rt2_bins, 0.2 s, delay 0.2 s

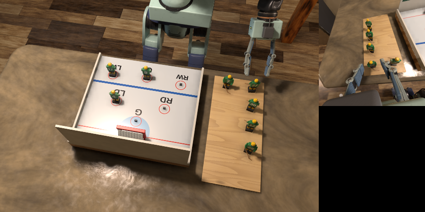R 332 363 117, 59 9 -80, 15 -99 0, 61. Camera 970 152 992, -43 -12 -90, -21 98 -3

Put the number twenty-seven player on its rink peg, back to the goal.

0 131 131 117 128 128 128 142
